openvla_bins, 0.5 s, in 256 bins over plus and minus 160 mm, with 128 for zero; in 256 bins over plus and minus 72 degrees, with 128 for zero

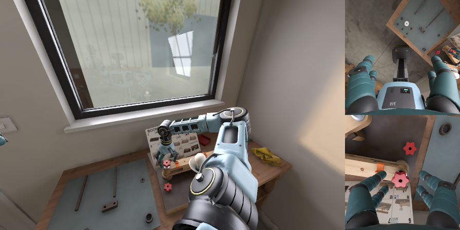R -33 265 669, 0 90 44, -87 21 -44, 65, tips 19 -40 131, 19 41 131, -19 40 131, -19 -40 131. L -343 62 148, 0 90 44, 46 -39 80, 112, tips 19 66 131, 19 -66 131, -19 -66 131, -19 66 131. Base. Camera 1523, 0 -90 -44

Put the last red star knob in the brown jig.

128 127 130 128 128 128 147 128 128 128 128 128 128 128 128 128 128 128 128 128 128 128 128 128 128 255 128 128 128 128 128 128 128 128 128 128 128 128 128 128 128
